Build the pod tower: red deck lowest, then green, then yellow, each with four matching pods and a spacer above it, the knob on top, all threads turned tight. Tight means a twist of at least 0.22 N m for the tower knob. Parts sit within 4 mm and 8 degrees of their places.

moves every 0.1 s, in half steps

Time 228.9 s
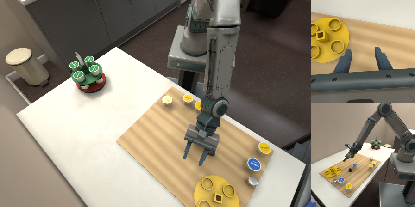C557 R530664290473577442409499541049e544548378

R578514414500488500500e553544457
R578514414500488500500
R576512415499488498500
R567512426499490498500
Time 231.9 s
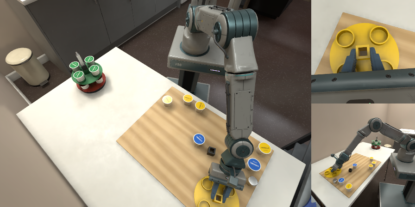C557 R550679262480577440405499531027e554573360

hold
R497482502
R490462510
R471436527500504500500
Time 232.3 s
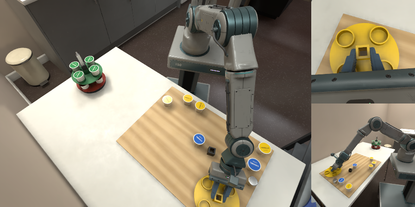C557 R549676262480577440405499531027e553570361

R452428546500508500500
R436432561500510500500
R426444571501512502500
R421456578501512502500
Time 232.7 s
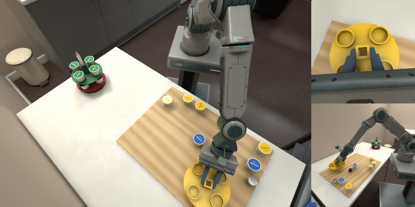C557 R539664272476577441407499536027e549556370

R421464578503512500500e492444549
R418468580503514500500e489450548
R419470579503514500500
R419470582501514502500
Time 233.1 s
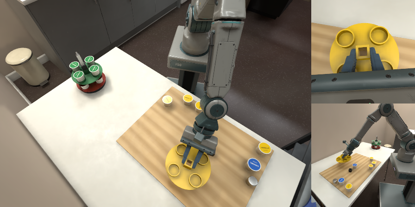C557 R523657288471578444410498544027e546545381

R418470580500514500500
R419470579500514500500
R419470579503514500500
R419470582503512500500
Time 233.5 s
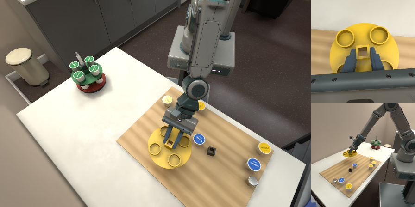C557 R505650306465578448415498553027e542537391

R420470580503512500500
R418470580501514502500
R419470579501514502500
R419472582503514500500
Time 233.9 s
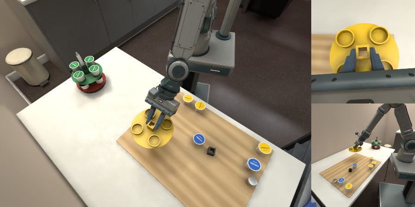C557 R489644323460578452421497561027e538531402

R419470582502514499500
R419470579500512500500
R419472579501512502500e506486528
R426474571503512500500e530494503
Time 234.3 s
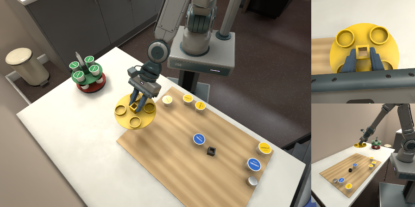C557 R472638339456579457426497568027e538527410

R439476562503510500500e536498491
R439476562501512502500e520498497
R429474572501512502500
R424472578503514500500
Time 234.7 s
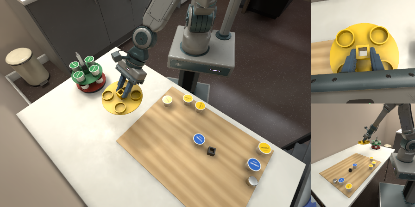C557 R460633353453579461432496573027e542527410

R420470580502514499500
R419470579502514499500
R418468580501512502500
R419470579501512502500
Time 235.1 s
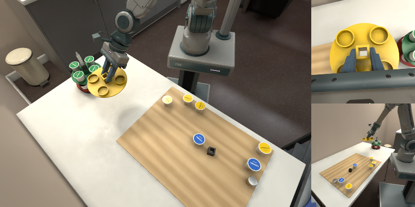C557 R443627369450580466439496579027e539527411

R420472580501512502500
R419478582503512500500
R419482582503510500500
R418486580500510500500
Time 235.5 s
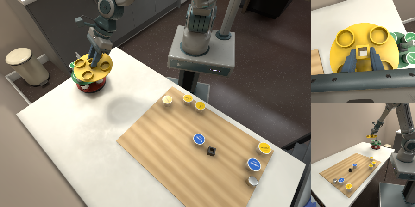C557 R427622385448580471445494583027e532528411

R417490583500508500500
R419496582501508502500e438522492
R420504580e433528491
R426508571
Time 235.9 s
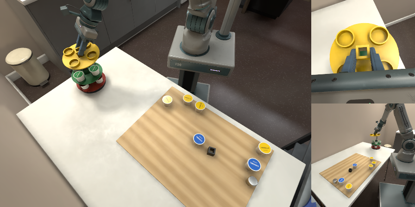C557 R411621402446580474449494586027e519532410

R442508556500502500500
R463506538
R485502516
hold
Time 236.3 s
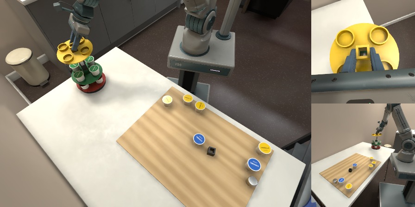C557 R402623411446580475450494587027e511536410

hold
hold
hold
R500516500
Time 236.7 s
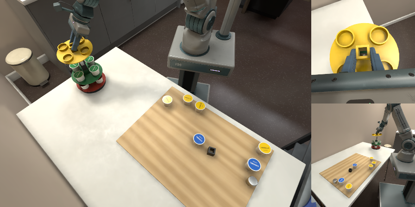C557 R402623410446580475450494587027e511536410

R500532500
R500538500
R500526500
R502514503
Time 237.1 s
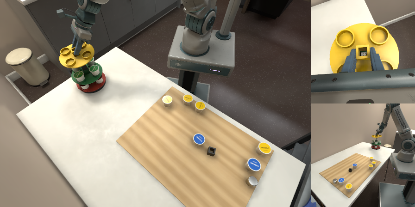C557 R402629410446580475450494587027e508537410

R503510508498500501500
R503510508490500503500
R501512504484500505500
R500508500487500502500
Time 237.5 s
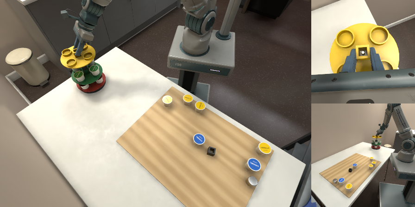C557 R402632411444577469451499587027e506537413

hold
hold
hold
R500514500
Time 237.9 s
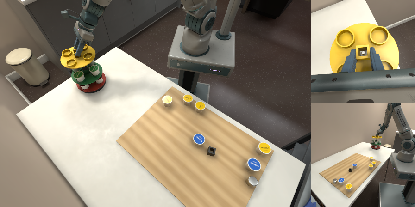C557 R402632411444577468450500587027e506537414

R500534500
R500552500
R500556500e471524485
R500546500e476522485
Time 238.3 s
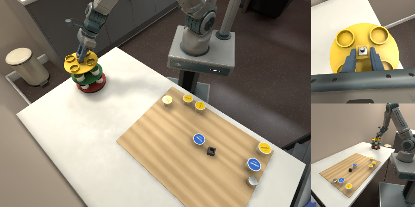C557 R402642411444577468450500587027e501540412

R500530500
R500512500
hold
hold
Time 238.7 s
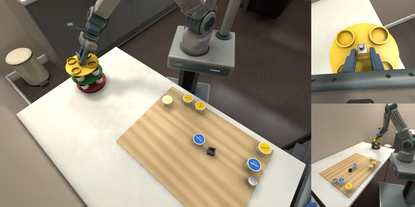C557 R402644411444577469450500587027e499542411

R500502500500500500517
hold
hold
hold
R508490504
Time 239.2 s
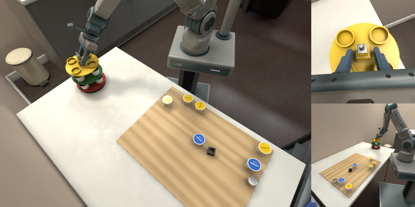C557 R402645411444577468450500587044e499542411

R518476511
R537458522
R558446534
R579456525500500497500
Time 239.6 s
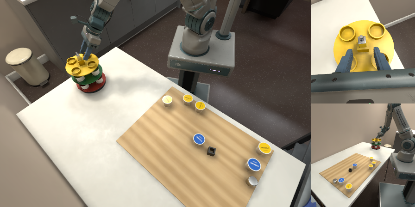C557 R409638415444577469450500587044e507535416

R598486503504500492500
R606516477509498486503
R605532460511498482500
R604536451511500482500
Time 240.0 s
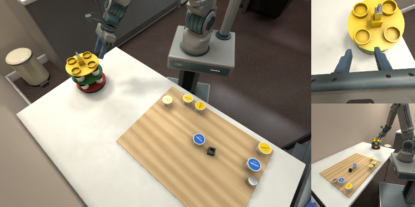C557 R427637414449581471450500587047e520528420

R601538448511500482500
R601538448511498482504
R600538447511498482500
R600538447511498479500
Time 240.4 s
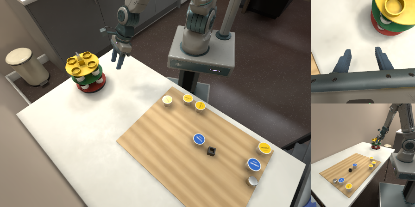C557 R450646402462590478449500586051e529526419

R600536447511498479500e546508448
R599536448511500482504e549512443
R600538447511500482500e552516443
R600536447511500482500e552520443
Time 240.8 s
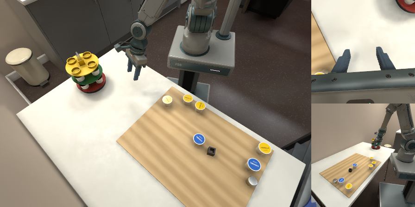C557 R470653391474595485448500586055e539528408

R600536447510498480500e555522443
R600536447510498480504e556524445
R600536447511500482500e556528448
R599534448511500482500e555528453
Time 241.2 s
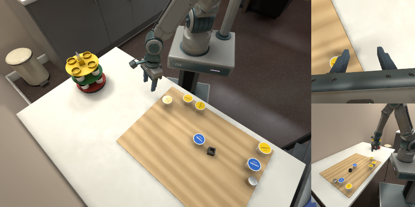C557 R490660380487599492448500585059e550533397

R599534448511498482500
R586530455510498483500
R566522465508498487500
R540512480504500492503
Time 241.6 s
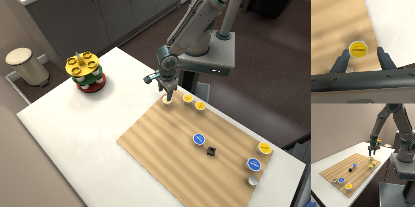C557 R508666371498600499447500585059e560538389

hold
R503502498
hold
hold
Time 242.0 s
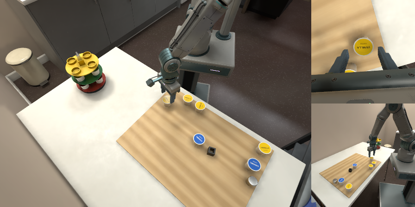C557 R510667370500600500447500585062e560539389

hold
hold
R500510500
R500524500
R500534500
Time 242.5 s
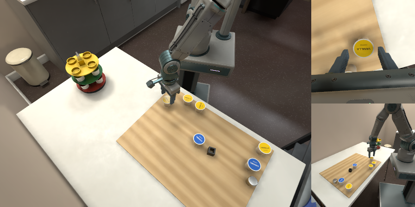C557 R510669370500600500447500585062e559540387

R498536501500500500497
R500534503
R500530500500500500497
R500518500
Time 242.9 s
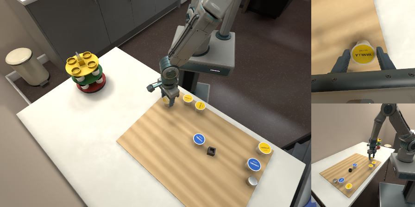C557 R510677370500600500447500585056e556543382

R500506500500500500497
hold
R500498500499500498497
Re505502496
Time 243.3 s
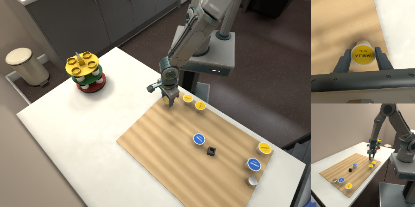C557 R510677370500600499447501585050e555544382

R500500500500500500497
hold
hold
R494482499
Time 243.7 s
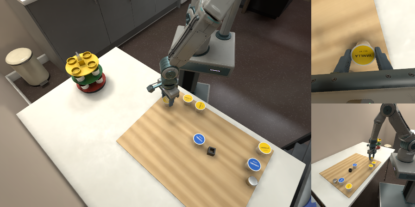C557 R510677370500600500447500585049e556544381

R486460501
R462438506
R437430510
R413434511
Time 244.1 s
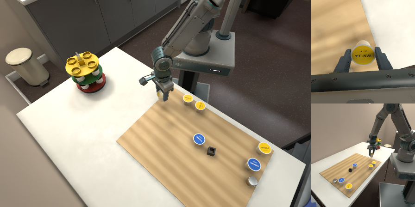C557 R503666371500600499447501585049e556539387

R401444512
R394456515
R392462517500498500500e446510488
R391466515e442516484
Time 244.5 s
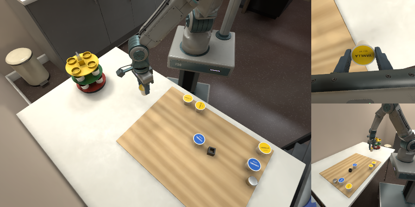C557 R479655374500600499446501584049e546539387

R392468514e441520485
R391468515
R391468515
R391468515
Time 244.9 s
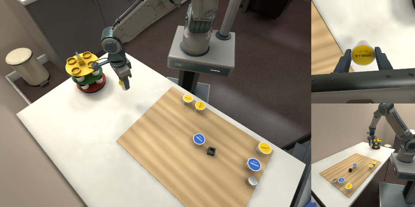C557 R457649377500600499446501584049e533543385

R391468515
R391468515e427532493
R391468515e426536496
R391468515500498500500e423538501
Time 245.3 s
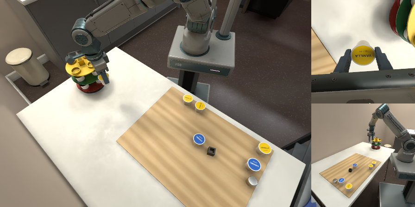C557 R438643380500600499446501584049e518549384

R389468516
R391470522
R393472528
R399476542
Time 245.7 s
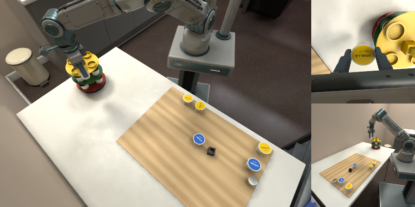C557 R415636384501600500445501584049e501558387

R403480554
R411486568e425540544
R420490580e432536549
R435498590e440530553
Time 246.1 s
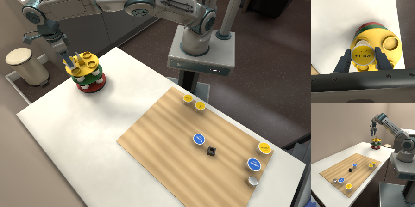C557 R395633400500600499445501584049e485566396

R449504594e453520553
R465506579e467514543
R478506557500498503500e478508527
R489502528e492502513
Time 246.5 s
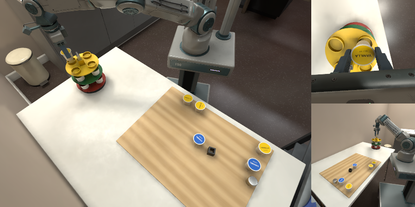C557 R389634415500600499445501583049e477569405

R497500510
hold
R502500499
R500502500
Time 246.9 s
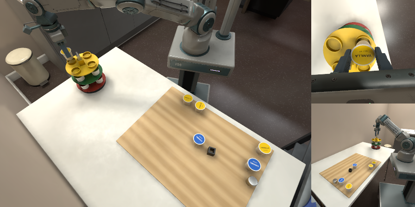C557 R389634415499600499445500583049e477569406

R500514500
R502530499500500497500
R502536499
R500532500
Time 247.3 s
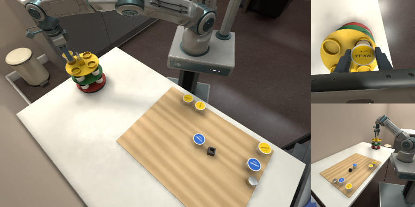C557 R389640415500600499445501583049e476571405

R498518501
R500506500
hold
hold
